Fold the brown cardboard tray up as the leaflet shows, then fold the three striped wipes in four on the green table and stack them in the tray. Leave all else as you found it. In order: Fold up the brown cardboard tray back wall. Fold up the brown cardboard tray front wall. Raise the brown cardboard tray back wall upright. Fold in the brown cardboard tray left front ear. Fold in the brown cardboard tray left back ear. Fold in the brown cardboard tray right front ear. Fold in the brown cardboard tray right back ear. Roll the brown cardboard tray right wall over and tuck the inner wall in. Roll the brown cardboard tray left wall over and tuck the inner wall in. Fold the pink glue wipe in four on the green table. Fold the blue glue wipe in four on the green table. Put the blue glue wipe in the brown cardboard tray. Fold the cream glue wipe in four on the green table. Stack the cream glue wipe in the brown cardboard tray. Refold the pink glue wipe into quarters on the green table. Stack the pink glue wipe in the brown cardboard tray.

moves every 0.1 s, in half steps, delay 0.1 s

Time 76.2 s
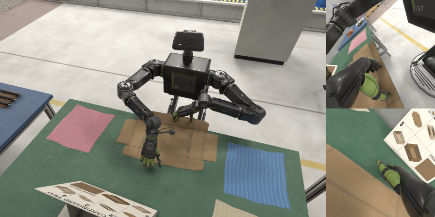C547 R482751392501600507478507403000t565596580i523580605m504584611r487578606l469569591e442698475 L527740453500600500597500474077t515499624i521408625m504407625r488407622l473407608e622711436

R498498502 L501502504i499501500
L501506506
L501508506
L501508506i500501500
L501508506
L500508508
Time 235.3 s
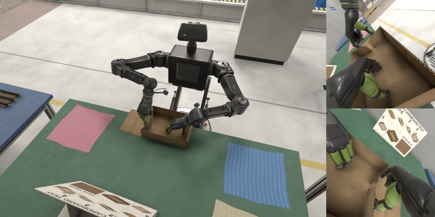C547 R473738452500600500468500405050t514503622i515593624m506544574r490540566l478539559e425695528 L516747436499600499595500468067t515494625i521412625m504412625r487411622l473410609e605713455

R511500494t503487497i501505499 Lt500495500i500504500m500501500
R513498495t502492497 Lt501491500i500506500m500502500
R515498495i501500500 Lt500492500i500503500
R515498495 Lt500494500i500502500
R515498495t502500499i501498500 Lt500496500i500501500m500500501
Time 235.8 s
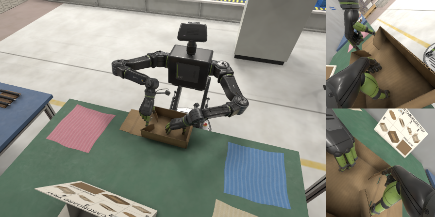C547 R476738451500600500468500405075t515484621i516604624m506544574r490540566l478539559e426695525 L516747436499600499595500468067t515495625i521413625m504413625r487411622l473410609e605713455

R516498493t502502500i500498500 L504526501
R516498493t500504501i500498500 Lt500497500i500500501
R515498495t498504501i500498501
R515498495t502503501i500497501 Lt500498500i500499500m500499500
R513498495t500502500i500497501 Lm500499500
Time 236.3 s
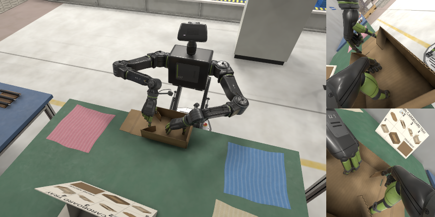C547 R480737450500600500468500405069t514488622i516600625m506544574r490540566l478539559e429694522 L516747436499600499595501468067t515495624i521414626m504413625r487411622l473410609e605713455

R513498495t505501501i500497501
R511500496t503500500
R509500498t499500500i500498501 L504526501
Rt499499499i500499500
Rt502498500
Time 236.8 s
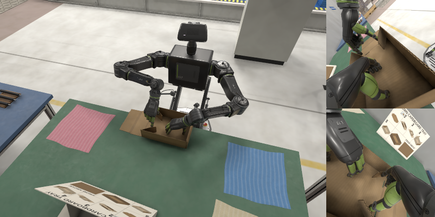C547 R483737449500600500468500405064t516490623i516596626m506544574r490540566l478539559e431694520 L516747436499600499595500468067t515495624i521413625m504413624r487411622l473410609e605713455

Rt501499499i500501499
Rt503500500i500502499
Rt502502500i500503499
Rt501502501i500502500
Rt502501500
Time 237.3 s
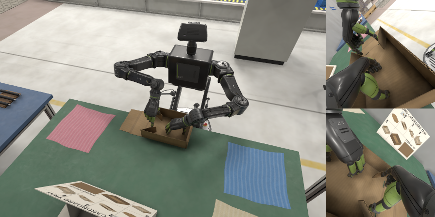C547 R483737449500600500468500405064t517491622i516596626m506544574r490540566l478539559e431694520 L516747436499600499595500468067t515495624i521413625m504413624r487411622l473410609e605713455

Rt503500500
Rt502500500i500499500
Rt502500500
Rt500500501i500501500
Rt499500500i500501500
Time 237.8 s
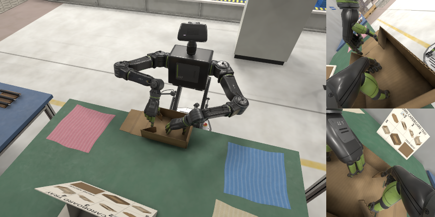C547 R483737449500600500468500405062t519493623i515595626m506544574r490540566l478539559e431694520 L516747436499600499595500468067t515495624i521413625m504413624r487411622l473410609e605713455

Rt500499500
Rt500499499
hold
Rt500499500i500501500
Rt501499500
hold
Rt500499500i500502500
hold
Ri501502499
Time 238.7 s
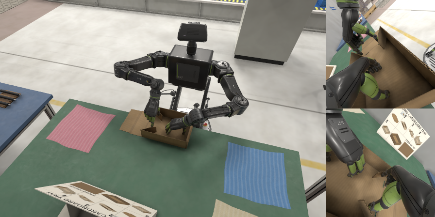C547 R483737449500600500468500405063t519493623i515597626m506544574r490540566l478539559e431694520 L516747436499600499595500468067t515495624i521413625m504413624r487411622l473410609e605713455

Rt500499499i501502499
Ri500504498
Ri500504499
Rt502500500
Rt501500501i500501500
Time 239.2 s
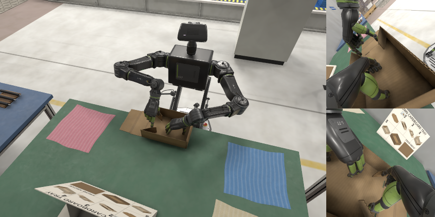C547 R483737449500600500468500405064t519493623i516600625m506544574r490540566l478539559e431694520 L516747436499600499595500468067t515495624i521413625m504413624r487411622l473410609e605713455

Ri500499500
Rt499500500
Ri500499500
Rt499499499i500499500
Rt500498499
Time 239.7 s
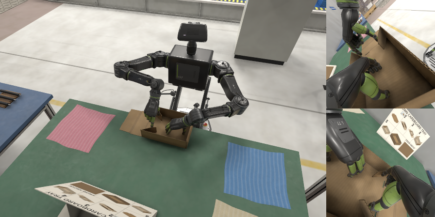C547 R483737449500600500468500405063t518494623i515598625m506544574r490540566l478539559e431694520 L516747436499600499595500468067t515495624i521413625m504413624r487411622l473410609e605713455

Ri500498501
hold
Ri500498501
R500498498
R497498497
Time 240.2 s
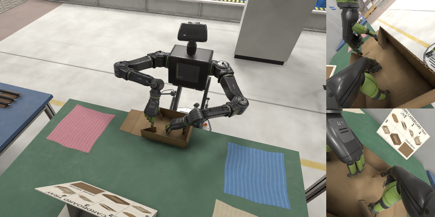C547 R483737449500600500468500405062t518493623i515596626m506544574r490540566l478539559e431694520 L516747436499600499595500468067t515495624i521413625m504413624r487411622l473410609e605713455

R495500497
R493500496i501502499
R493500496
R493500496i501503499
R495500497
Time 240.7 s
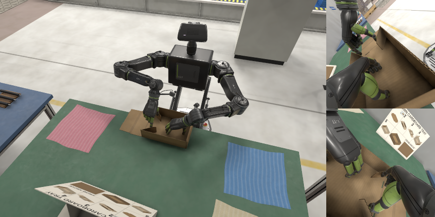C547 R481737448500600500468500405062t518492623i516596626m506544574r490540566l478539559e430694520 L516747436499600499595500468067t515495624i521413625m504413624r487411622l473410609e605713455

Ri500502500
hold
Ri499500500
hold
hold
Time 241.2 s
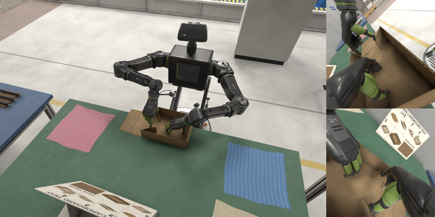C547 R481737448500600500468500405063t518492623i516597626m506544574r490540566l478539559e430695521 L516747436499600499595500468067t515495624i521413625m504413624r487411622l473410609e605713455

hold
hold
hold
hold
hold
Ri501500500
hold
hold
hold
hold
hold
hold
hold
hold
Ri500499500
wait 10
Ri500499500
Ri500499501
hold
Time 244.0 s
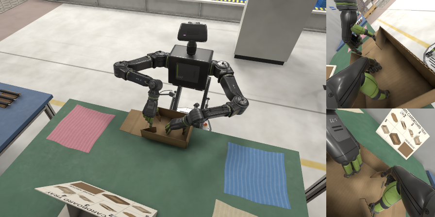C547 R481737448500600500468500405061t518492623i516594626m506544574r490540566l478539559e430695521 L516747436499600499595500468067t515495624i521413625m504413624r487411622l473410609e605713455

hold
hold
Ri500502499
Ri500503499
Ri500504499
Ri500504499
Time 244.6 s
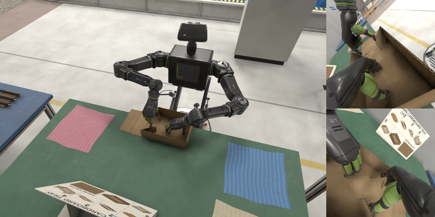C547 R481737448500600500468500405062t518492623i515594626m506544574r490540566l478539559e430695521 L516747436499600499595500468067t515495624i521413625m504413624r487411622l473410609e605713455

hold
Ri500503499
hold
hold
Ri500501500
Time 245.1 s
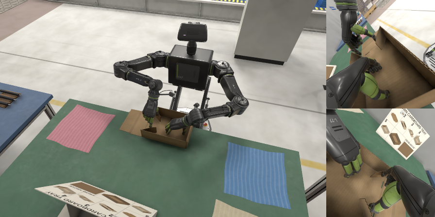C547 R481737448500600500468500405063t518492623i515597625m506544574r490540566l478539559e430695521 L516747436499600499595500468067t515495624i521413625m504413624r487411622l473410609e605713455

Ri500500501
Ri500499500
Ri500499500
hold
hold
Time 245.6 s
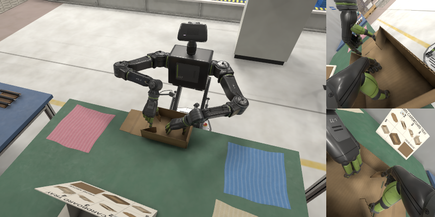C547 R481737448500600500468500405063t518492623i515596626m506544574r490540566l478539559e430695521 L516747436499600499595500468067t515495624i521413625m504413624r487411622l473410609e605713455

hold
hold
hold
Ri501501500
hold
hold
hold
hold
Ri500501500
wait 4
Ri500501499
Ri500502499
hold
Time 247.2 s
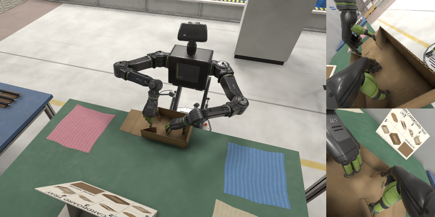C547 R481737448500600500468500405063t518492623i516597626m506544574r490540566l478539559e430695521 L516747436499600499595500468067t515495624i521413625m504413624r487411622l473410609e605713455

hold
Ri499501500
Ri499500500
hold
Ri500499500
hold
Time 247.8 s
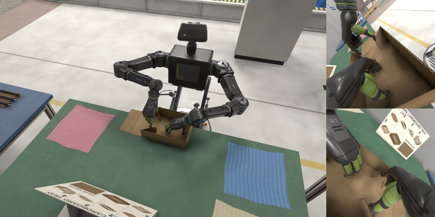C547 R481737448500600500468500405063t518492623i515597626m506544574r490540566l478539559e430695521 L516747436499600499595500468067t515495624i521413625m504413624r487411622l473410609e605713455

Ri501499500
Ri501499501
hold
Ri501499501
hold
R500498500i501500500
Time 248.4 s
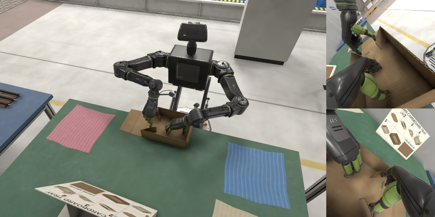C547 R481737448500600500468500405062t518492623i516595627m506544574r490540566l478539559e430695521 L516747436499600499595500468067t515495624i521413625m504413624r487411622l473410609e605713455

R493496503i500502499
R486494507502500500500i500503499e491490514
R477492511i499504499
R472490514
R470488514500498500500
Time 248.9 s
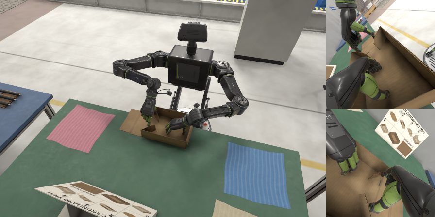C547 R477736450500600500468500405063t518492623i516597626m506544574r490540566l478539559e428693523 L516747436499600499595500468067t515495624i521413625m504413624r487411622l473410609e605713455

R470484514500496500500
R474482515500494500500t498497501i500506499
R476480515500492500500t497496500i500507498
R475478513500490500500t497497500
R477478513502490498500i500503499
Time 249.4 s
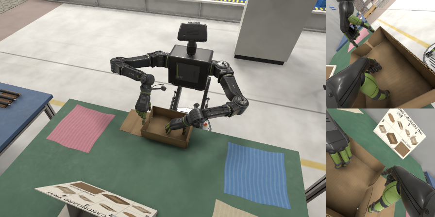C547 R470731454500600500473500404070t516489623i515604624m506544574r490540566l478539559e423693531 L516747436499600499595500468067t515495624i521413625m504413624r487411622l473410609e605713455

R477478513502490500500
R479478512500490500500
R483482511500492500500
R488488508
R493494503500498500500
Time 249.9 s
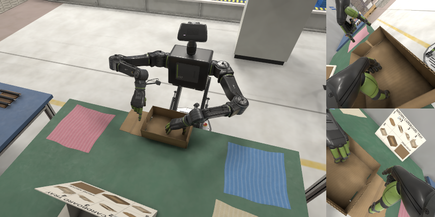C547 R464726458500600500481500402072t515488623i515606624m506544574r490540566l478539559e420693538 L516747436499600499595500468067t515495624i521413625m504413624r487411622l473410609e605713455

hold
hold
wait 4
R499500504500498500500t500510502i500490502
R496500507498494500500t500516500i500482498
R491502514496490499500t500516497
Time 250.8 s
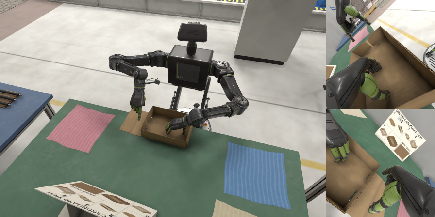C547 R464726458500600500482500402069t515490623i515604624m506544574r490540566l478539559e419693539 L516747436499600499595500468067t515495624i521413625m504413624r487411622l473410609e605713455

R488502518496488499500t500512493i500487489
R488502520496486501500t501512486i501488485
R488502520496486501500t501510486i501489487
R488502520496486499500t501508493i500498498
R488502518496486499500t500507497i501495498m500500498r500500499l500500499
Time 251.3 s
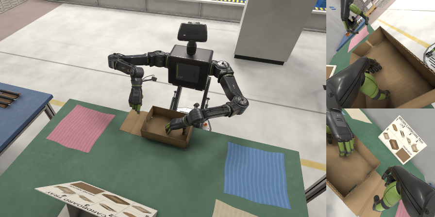C547 R460727463500600496493496400032t516514611i516577609m506544574r490540566l478539559e416696548 L516747436499600499595500468067t515495624i521413625m504413624r487411622l473410609e605713455

R488502518496486499500t500502498i500498499m500500499r500500501l501500500
R488502520496486499500i500499497m500500501r500500501
R488502520496486499500t500498500i500498499m500500501r500500501
R488502520496488499500t500501499i500500499
R488502520496488501500
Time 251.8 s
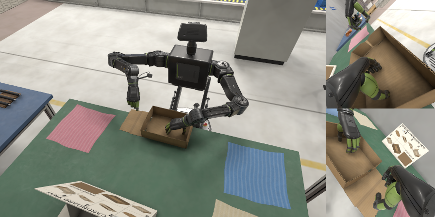C547 R457727469501600492507492401026t516518607i516575608m506544574r490540567l479539559e413700557 L516747436499600499595500468067t515495624i521413625m504413624r487411622l473410609e605713455

R488502518496486501500i500501500
R488502518496486499500
R488504520496486499500
R488508520494486499500
R490514520494488499500
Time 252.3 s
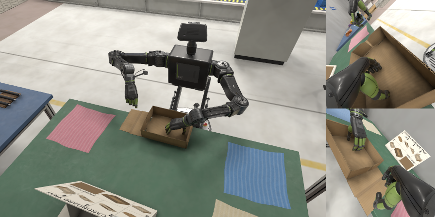C547 R453728474502599488519487403025t516519606i516574608m506544574r490540567l479539559e412703567 L516747436499600499595500468067t515495624i521413625m504413624r487411622l473410609e605713455

R491522521495488497500
R491526521495488497500
R491528521494488499500
R491528521494488499500 L504528501
R491528521495490497500
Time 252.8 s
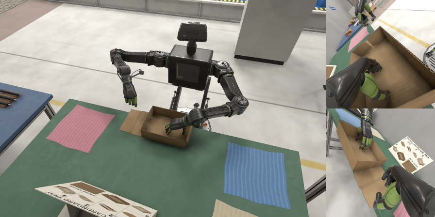C547 R451734480506598482530481406025t516519606i516574608m506544574r490540567l479539559e413706579 L516747436499600499595500468067t515495624i521413625m504413624r487411622l473410609e605713455

R492526519495490497500
R495522515496490499500
R496516509498494500500
R499508504
R500502500500498500500
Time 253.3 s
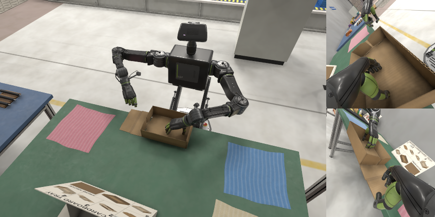C547 R449740485509597478537476410025t516519606i516574608m506544574r490540567l479539559e414708588 L516747436499600499595500468067t515496624i521413625m504413624r487411622l473410609e605713455

hold
hold
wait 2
R503500497
hold
R503500497
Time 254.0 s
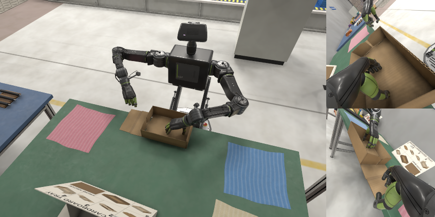C547 R449741485509597478538476411025t516519606i516574608m506544574r490540567l479539559e414708588 L516747436499600499595500468067t514496624i521413625m504413624r487411622l473410609e605713455

hold
hold
R497504495498496498500
R493510494498490498500
R488516491497484497500
R484518488495480497500
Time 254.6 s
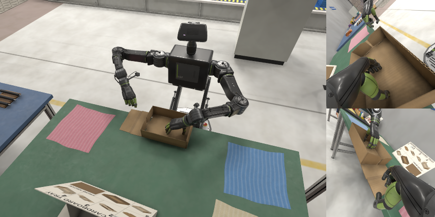C547 R448742485511597478541475412025t516519606i516574608m506544574r490540567l479539559e414708588 L516747436499600499595500468067t514496624i521413625m504413624r487411622l473410609e605713455

R482520488493478496500
R484520490493478496500
R489522494495480497500
R497526495497482497500
R502528498497484497500
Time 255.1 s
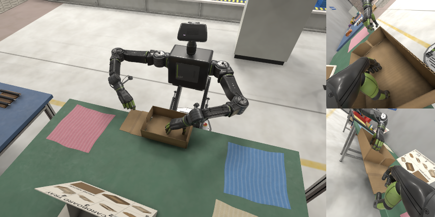C547 R444747483519595475556469423025t516519606i516574608m506544574r490540567l479539559e414709585 L516747436499600499595500468067t514496624i521414625m504413624r487411622l473410609e605713455

R502526498497486497500
R502520498498490498500
R504516499500492500500
R505510497500496500500
R506502493
